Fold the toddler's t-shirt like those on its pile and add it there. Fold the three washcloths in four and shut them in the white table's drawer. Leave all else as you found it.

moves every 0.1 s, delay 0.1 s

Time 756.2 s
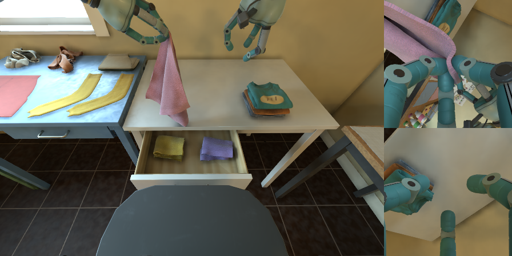C549 R535546362489594532466466588046t500470647i526516646m473515647e595510302 L480537363572560536502447585002t500512645i506496644m495495644e387525300 E500549

hold
hold
hold
hold
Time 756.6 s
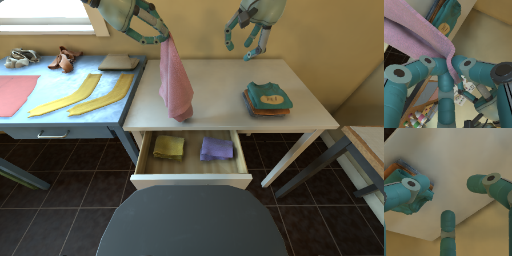C549 R535546362489594532466466588046t500470647i526516646m473515647e595510302 L480537363572560536502447585002t500512645i506496644m495495644e387525300 E500549

hold
R499499499
hold
hold
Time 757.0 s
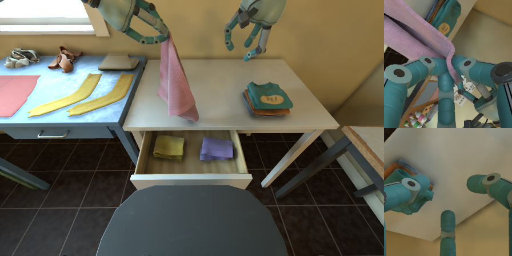C549 R535546362489594532466466588046t500470647i526516646m473515647e595510302 L480537363572560536502447585002t500512645i506496644m495495644e387525300 E500549

hold
hold
R502498498501498499500 L500498499501500500500
R502498498501495498500 L500498499501501501500
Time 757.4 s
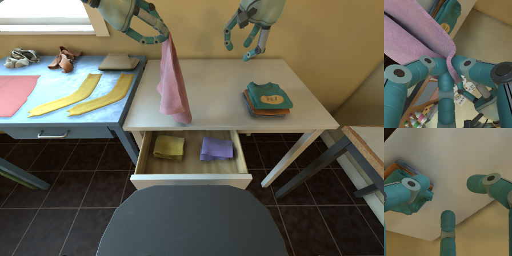C549 R534546363489594532466466588046t500470647i526516646m473515647e595510302 L480537363572560536502447585002t500512645i506496644m495495644e387525300 E500549

R504499497502492497500 L500497500502501501500
R505499497503489496500 L501496500503502502500
R506499496504486495500 L501495500503502502500
R507498496504484493500e505511503 L501495500504503502500
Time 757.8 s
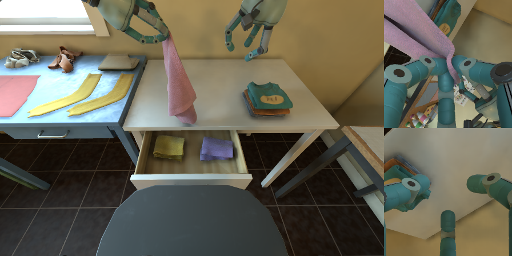C549 R535546362489594533458466584046t500470647i526516646m473515647e596510302 L480537364571560537503445584002t500512645i506496644m495495644e387525300 E500549

R507499496504483493500 L501494500504503502500
R508499496504482493500 L500495501504503503500
R508499496504482493500 L500494501504502503500
R508499496505482492500 L501494500504502503500
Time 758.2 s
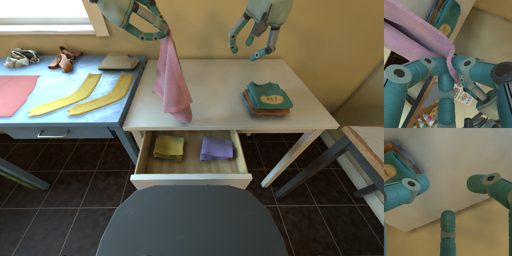C549 R538546361490593535439466572046t500470647i526516646m473515647e598513302 L480536364571560537508442581002t500512645i506496644m495495644e388525300 E500549

R507499496505483493500 L501494500504503503500
R507499496504483493500 L500495500504503503500
R507499496504482493500 L500495501504503503500
R507499496504482492500 L500495501504502502500
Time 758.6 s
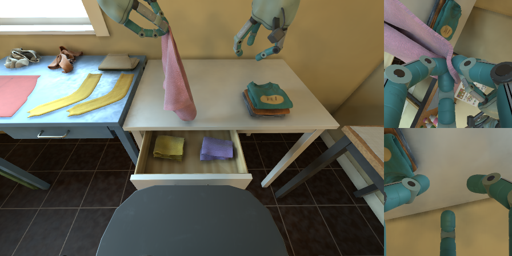C549 R540546360490592538423468555046t500470647i526516646m473515647e601516302 L480534365570561537512438578002t500512645i506496644m495495644e389524301 E500549

R507499495505482493500 L500495500504503502500
R507499495505483493500 L500495500504503503500
R506499495505483493500 L501496500503503503500
R506499495504483492500 L501496500503502503500
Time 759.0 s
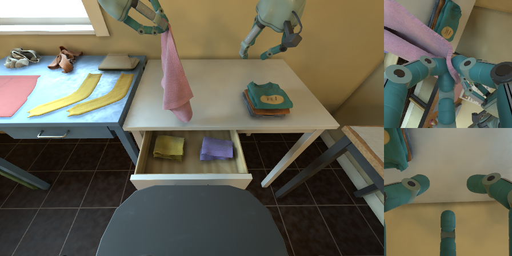C549 R543546359489591541411473536046t500470647i526516646m473515647e604519301 L480533365569561538517435574002t500512645i506496644m495495644e390524301 E500549

R506499495505483492500 L501496500503502502500
R506499495505483491500 L500496500504502502500
R506500495506484491500 L500497500504502502500
R505500495506484491500 L500497500503502502500e504496502
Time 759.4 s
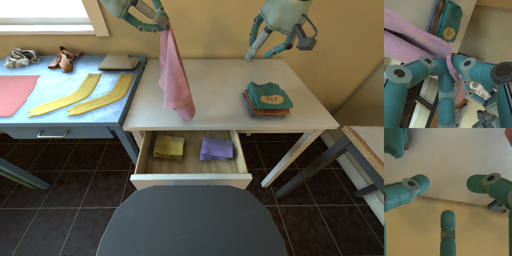C549 R545546358489589544403481515046t500470647i526516646m473515647e607522300 L480532366569562538521433572002t500512645i506496644m495495644e391523302 E500549

R506500495506484491500 L500497500503503502500
R506500494506484491500 L501496501503503502500
R506500494507484491500 L501497500503502502500
R505501494507484491500 L501497500503502502500
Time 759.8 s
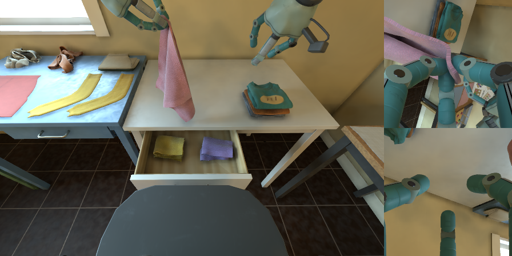C549 R547546357490587548400491495046t500470647i526516646m473515647e609524299 L480532367568562538524431568002t500512645i506496644m495495644e391522302 E500549

R505501494506484490500 L501497500503502503500
R505501494506484490500 L501497500503502503500
R505502494506484491500 L501497500503502502500
R505502494506484491500 L501497500503502502500
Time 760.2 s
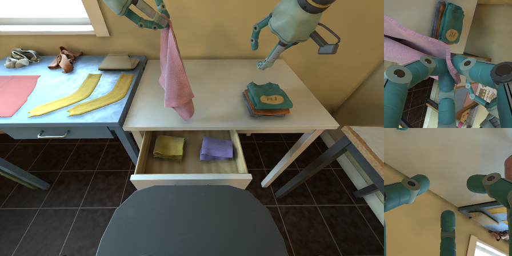C549 R548547355490584553403504476046t500470647i526516646m473515647e612528298 L481531367567563539528430565002t500512645i506496644m495495644e392522302 E500549

R505501494506484491500e506516500 L501498500503502502500
R504501493506484491500 L501498500503502502500
R504502494507484491500 L501498500504503502500
R504502494507484491500 L501497500504503502500
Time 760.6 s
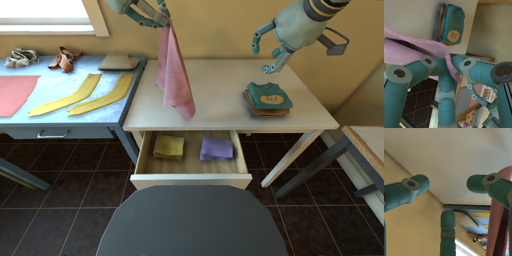C549 R550548354488581557410516459046t500470647i526516646m473515647e615532298 L481531368567563540531428562002t500512645i505496644m495495644e393522303 E500549

R503502493506484491500 L501497500503502502500
R502502493506484491500 L500497500503502502500
R501503493506484490500 L500498500503502502500
R500503493507484490500 L500498499503502502500
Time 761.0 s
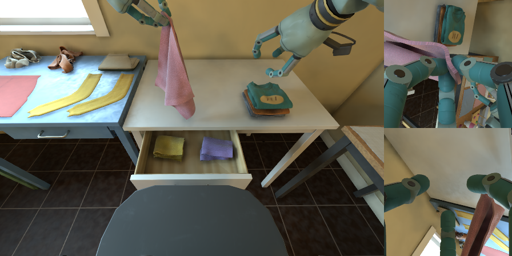C549 R551549352486578560422529444046t500470647i526516646m473515647e617537296 L481530368566563540535427558002t500512645i505496644m495495644e393522303 E500549

R500503493508485491500 L501498499503502502500
R500503493509485491500 L501497499503503503500
R500504492509485491500 L501497500504503503500
R500505492509485491500
